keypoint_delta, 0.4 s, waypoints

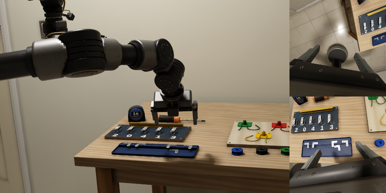R 74 361 1226, 8 81 58, 99 0 -14, 110. L -349 153 1565, 0 100 0, 63 0 -78, 110. Camera 476, -2 22 98, 100 7 0

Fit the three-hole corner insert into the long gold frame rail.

R500525500540500494461501505 L500500500
